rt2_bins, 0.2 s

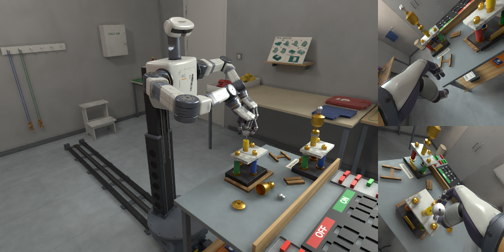R 502 -38 263, 0 -1 -100, 99 12 0, 31, tips 15 23 124, 24 68 125, 6 69 125, -10 43 56, -22 42 51. L 402 301 201, 0 0 -100, -97 26 0, 35, tips 15 -22 124, 24 -72 125, 6 -72 126, -10 -40 66, -21 -39 60. Base. Camera 870 -1145 775, -50 78 -38, 85 53 -3

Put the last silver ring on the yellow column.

0 128 132 128 129 128 129 212 128 128 128 128 128 128 128 128 128 128 128 128 128 128 128 128 128 128 128 128 128 162 128 128 128 128 128 128 128 128 128 128 128 128 128 128 128 128 128 128
